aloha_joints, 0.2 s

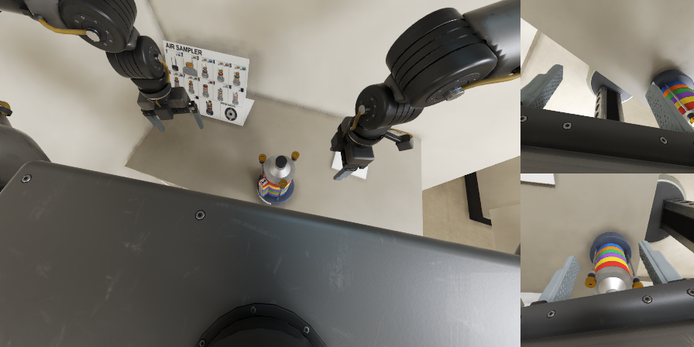R joints 111 21 -108 138 -69 6 107, 365 -154 322, 0 0 -100, -99 -14 0, 80. L joints 116 49 -120 133 -72 6 7, 400 319 317, 0 0 -100, 29 -96 0, 110. Torso joints 879. Base. Camera 107 11 751, 39 8 -92, 20 -98 0
[2.032, 0.863, -2.086, 2.321, -1.257, 0.112, 0.128, 1.00, 1.937, 0.374, -1.878, 2.408, -1.207, 0.107, 1.863, 0.73, 0.879, 0.000, 0.000, 0.000]

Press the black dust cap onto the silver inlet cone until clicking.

[2.033, 0.862, -2.086, 2.323, -1.257, 0.112, 0.130, 1.00, 1.939, 0.376, -1.879, 2.407, -1.206, 0.107, 1.861, 0.73, 0.879, 0.000, 0.000, 0.000]
